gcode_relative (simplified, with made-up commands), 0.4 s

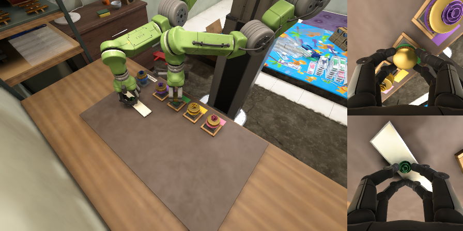R 591 -221 38, 0 0 -100, -78 62 0, 20, tips 19 -18 146, 18 18 146, -18 5 145, -18 -6 145. L 454 -49 81, 0 0 -100, -80 -60 0, 34, tips 19 25 146, 18 -25 146, -18 -24 146, -18 25 146. Base. Camera 816 276 606, -42 -40 -81, -66 75 -3

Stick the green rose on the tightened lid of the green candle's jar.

T1 G91 G1 X0.1 Y1.7 Z-0.8 A0.0 B0.0 C0.0 S5.0
T2 G91 G1 X0.0 Y0.0 Z0.0 A0.0 B0.0 C0.0 S19.5
